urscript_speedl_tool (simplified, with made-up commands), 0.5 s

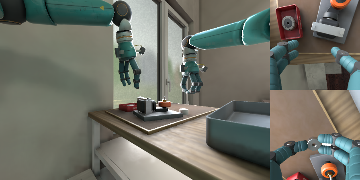R 257 18 484, 0 100 0, 10 0 -100, 16, tips 0 -20 129, 12 13 131, -12 13 131. L -15 -26 407, 13 95 27, 50 17 -85, 64, tips 0 41 146, 12 -40 146, -12 -41 147. Base. Head 8 0. Camera 115, 0 0 100, 100 0 0

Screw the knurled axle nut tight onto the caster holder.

right: speedl(in_tool([-0.206, 0.054, -0.010, 0.00, 0.00, -0.58]), a=5)
right: rq_move(253)
right: set_thumb([0.000, 0.000, 0.000])
right: set_index([0.000, 0.000, 0.000])
right: set_middle([0.000, 0.000, 0.000])
left: speedl(in_tool([0.000, 0.000, 0.000, 0.00, 0.00, 0.00]), a=5)
left: rq_move(125)
left: set_thumb([0.000, 0.000, 0.000])
left: set_index([0.000, 0.000, 0.000])
left: set_middle([0.000, 0.000, 0.000])
set_base([0.000, 0.000, 0.000])
set_head([0.00, 0.00])
